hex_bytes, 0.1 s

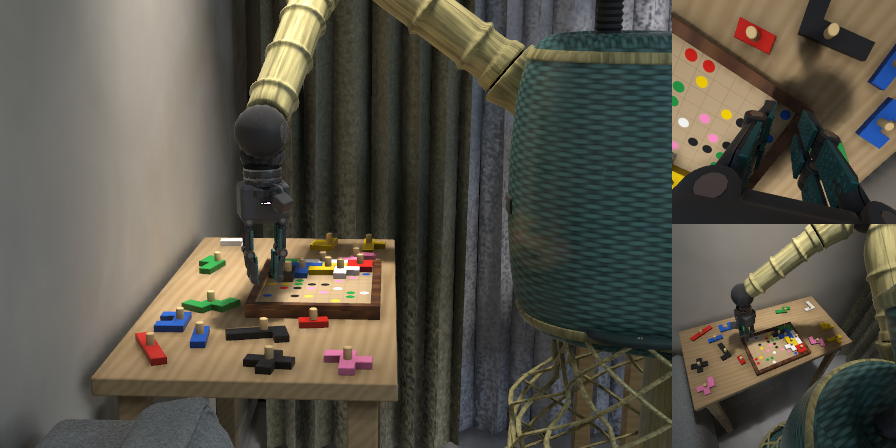R -120 424 1533, 1 100 0, -97 1 -24, 28. Camera 502, 0 22 98, 100 0 0

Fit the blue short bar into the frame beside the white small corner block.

8C29188037FD8086D2BFF
